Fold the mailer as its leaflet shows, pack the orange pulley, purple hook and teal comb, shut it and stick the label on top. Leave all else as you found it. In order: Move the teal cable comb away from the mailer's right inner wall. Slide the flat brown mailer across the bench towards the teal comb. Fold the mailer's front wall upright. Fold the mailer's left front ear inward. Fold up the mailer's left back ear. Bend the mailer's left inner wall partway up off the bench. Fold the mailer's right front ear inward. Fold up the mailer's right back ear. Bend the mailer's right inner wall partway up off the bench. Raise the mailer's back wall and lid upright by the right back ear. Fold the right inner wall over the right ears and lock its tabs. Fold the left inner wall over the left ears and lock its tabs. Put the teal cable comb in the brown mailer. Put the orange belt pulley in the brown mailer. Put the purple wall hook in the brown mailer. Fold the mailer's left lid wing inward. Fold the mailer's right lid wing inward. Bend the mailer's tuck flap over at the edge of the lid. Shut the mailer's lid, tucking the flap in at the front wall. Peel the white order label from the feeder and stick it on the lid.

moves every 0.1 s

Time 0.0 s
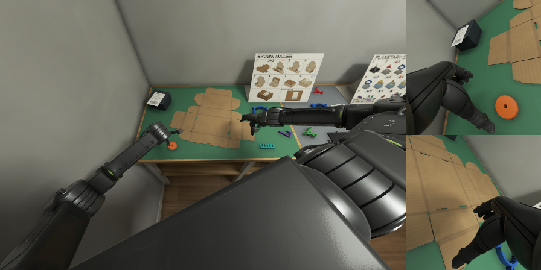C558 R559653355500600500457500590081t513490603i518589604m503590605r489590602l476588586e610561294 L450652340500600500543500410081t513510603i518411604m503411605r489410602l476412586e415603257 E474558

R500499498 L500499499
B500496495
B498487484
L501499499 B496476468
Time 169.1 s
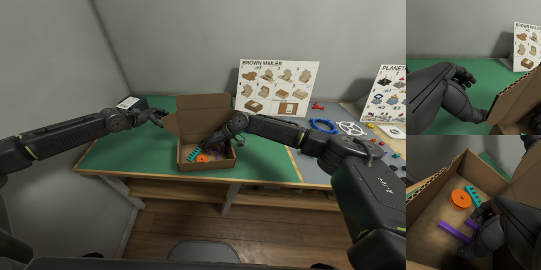C547 R511631341497600492400498508056t512504604i518573605m503572605r489574602l476575592e589575296 L460601361577564505501507400055t512494604i518427605m504427605r490427602l477425591e382564276 E502547

L512501484
Rt500504501m500501501 L516501486
L518501488t502502500
Rt500505501 L520500489
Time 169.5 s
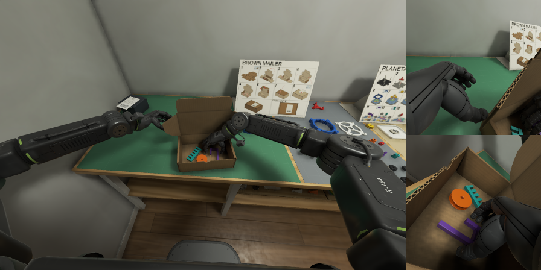C547 R511631341498600493400499508057t513503604i518573605m504572604r489574602l476575592e589575297 L464602356577564505500507400052t511491604i518427605m504427605r490427602l477425591e382564276 E502547

Rm500502502 L522499491t503504500
L523498494t504505500
Rt500506501 L525497497
Rm499502502 L525496499t505505501
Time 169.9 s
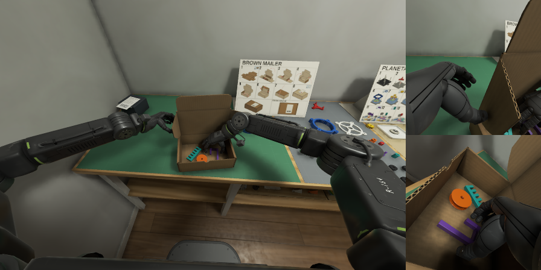C547 R511631342498600493400498508056t513504604i518573605m504573604r489574602l476575592e589575297 L471601353577564505500507400055t510494604i518427605m504427605r490427602l477425591e383566277 E502547

Rt499506501 L524495500t506504501
Rt499506501m499502502 L518496501
Rt499507501 Lt506501500
Rm499502502 Lt505500500
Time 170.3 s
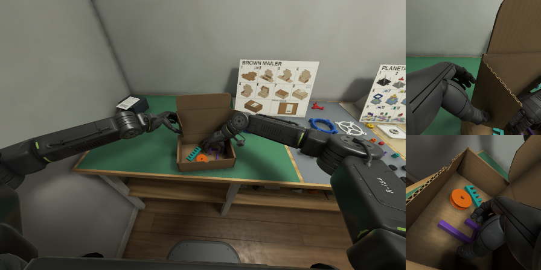C547 R511631342498600493400498508056t513504604i518573605m504573605r489574602l476575592e589575297 L475600353577564505500507400058t512497605i518427605m504427605r490427602l477425591e385568280 E502547

Lt505499500
hold
Rt500507501m499502502 Lt504498500
Rt500508501
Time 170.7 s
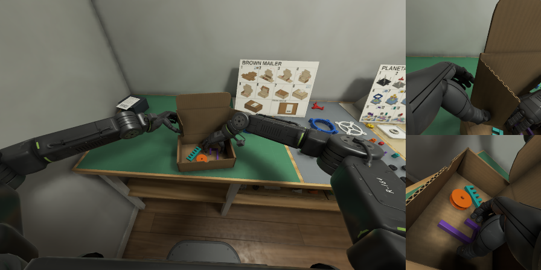C547 R511631342498600493400498508056t513505605i518573605m503573605r489574602l476575592e589575297 L475600353577564505500507400056t513496605i518427605m504427605r490427602l477425591e385568280 E502547

Lt503498500
Rm499502502
Rt500504500i500499500m500500501 Lt501496500i500503500m500504500r500504500l500506500
Rt500507500i500496500m500498500 L505500503t499495500i500504500m500505500r500505500l500507500e502496504
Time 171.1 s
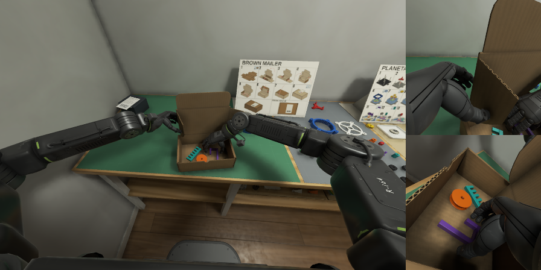C547 R511631342498600493400498508056t513505605i518572605m504573605r489574602l476575592e589575297 L476600353577564505500507400053t513494604i518428605m504429605r490429602l477429591e385568280 E502547

Rt500512500i500494500m500497500 L509499503i500504500m500505500l500506500e504498506
Rt500513500 L511498504t500495500i500505500m500505500r499505500l500506500
Rt500510500i500499500m500498500 L511498504t501495500i500505500m500505500r499505500l500507500
Rt500508500i500502500m500498501 L510499505t502501500i500505500m500505500r500505500l500506500
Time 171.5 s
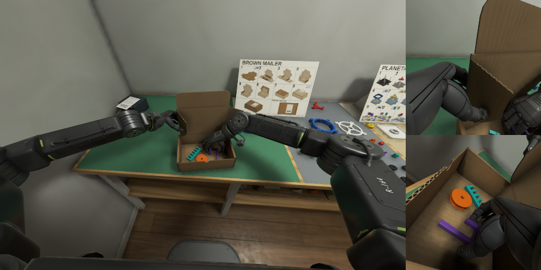C547 R511631342498600493400499508053t513505604i518567605m504573604r489574602l476575592e589575297 L478599353577564505500507400043t510490604i518434606m504435605r489435602l477438591e386568282 E502547

Rt500506500i500503500m500499501 L509500505i500505500m500505500r500505500l500506500
Rt500505500i500503500 L508501505i500505500m500505500r500505500l500505500
Rt500504501 L508502504i500506500m500505500r500505500l500505500
Ri500502500 L507502504i500506500m500505500r500505500l500505500
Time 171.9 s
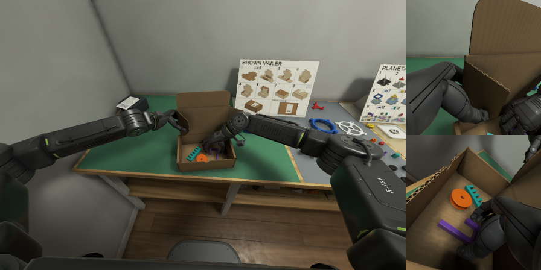C547 R511631342498600493400498508055t513504604i518571605m504573604r489574602l476575592e589575297 L480599354577564505500507400040t511494604i518441606m504441605r489441602l477444591e388568283 E502547

L506502504i500506500m500505500r500505500l500505500
Rt500504501 L505501504i500506500m500505500r500505500l500505500
Rt500503501 L505501504i500506500m500505500r500505500l500504500
L505501504i500506500m500505500r500506500
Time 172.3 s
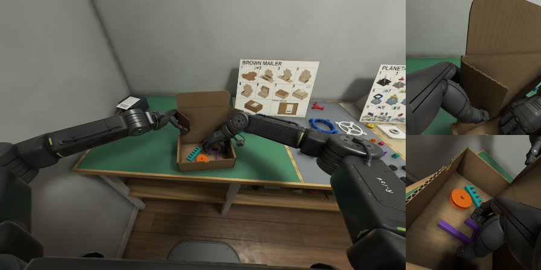C547 R511631342498600493400499508056t513504604i518572605m504572604r489574602l476575592e589575297 L481599355577564505500507400034t511494604i518448606m504447605r489447602l476449591e389569284 E502547

L505501504i500505500m500505500r500506500
Lt502495500i500502499m500501500r500505500l500502500
Lt502489500i500503499r500504500l500503500
Lt502488500i500503499
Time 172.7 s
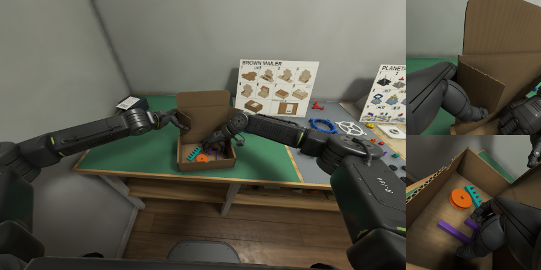C547 R511631342498600493400499508056t513504604i518572605m504572604r489574602l476575592e589575297 L482599355577564505500507400027t511491604i518452605m504450605r489453602l476452591e389569285 E502547

Lt502488499i500505499m500503499r500504500l501503500
Ri500501500 L502501502t501489499i499507498m500505499r500504500l501504500
Lt501489499i499509498m500505499r500504500l500504500
Lt500489498i499509497m500504499r500504500l500504500
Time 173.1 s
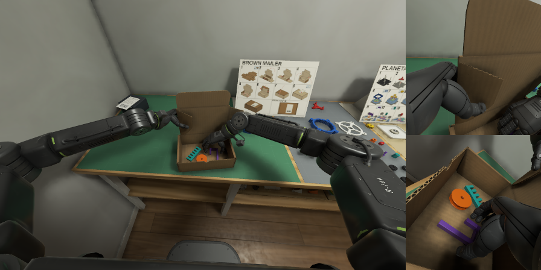C547 R511631342498600493400499508056t513504604i518572605m504572604r489574602l476575592e589575297 L482599356577564505500507400015t513482604i517456605m504454604r489458603l477456592e389569285 E502547

Rt500504500 Lt500489498i500510497m500504499r500504500l500504500
Ri500499500 Lt500490498i500509497m500504499
Lt500495499i499507498m500503500
Lt500495499m500502501
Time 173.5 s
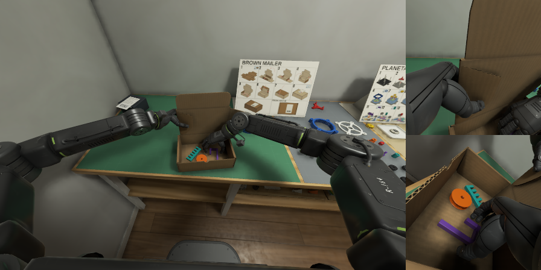C547 R511631342498600493400498508056t513504604i518572605m504573604r489574602l476575592e589575297 L482599356577564505500507400006t512478604i517460604m504459604r489461603l477460592e389569285 E502547

Lt500494499i499506498m500502501
Lt500493499i500507497m500502500
Rt499503501i500501500 Lm500502500
Lt499494499i499504498
Rm499500501 Lt499495499i499503499
